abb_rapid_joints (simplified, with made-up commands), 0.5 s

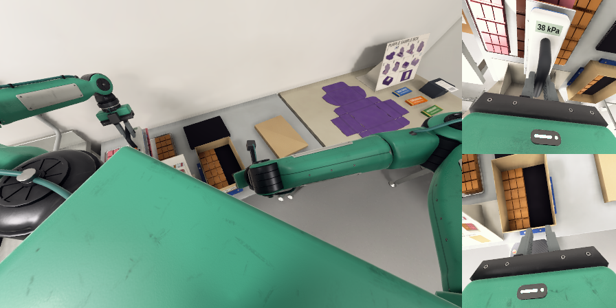R joints 86 8 -112 128 -137 69 -96, 354 99 208, 31 36 -88, 75 -66 0, 26. L joints 84 104 -103 103 103 -86 45, 298 612 218, -24 -28 -93, 76 -65 0, 18. Torso joints 818. Base. Camera 116 35 744, 47 23 -85, 44 -90 0
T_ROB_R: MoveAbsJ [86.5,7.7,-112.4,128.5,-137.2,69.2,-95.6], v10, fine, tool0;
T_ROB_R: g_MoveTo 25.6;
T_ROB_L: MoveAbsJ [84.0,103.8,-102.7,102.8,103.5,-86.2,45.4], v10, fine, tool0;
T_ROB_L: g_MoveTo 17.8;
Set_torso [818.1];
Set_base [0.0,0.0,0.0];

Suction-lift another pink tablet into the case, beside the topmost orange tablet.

T_ROB_R: MoveAbsJ [86.5,7.7,-112.4,128.6,-137.3,69.3,-95.5], v10, fine, tool0;
T_ROB_L: MoveAbsJ [83.1,92.4,-100.2,103.8,105.1,-84.0,57.3], v300, fine, tool0;
T_ROB_L: g_MoveTo 0.0;
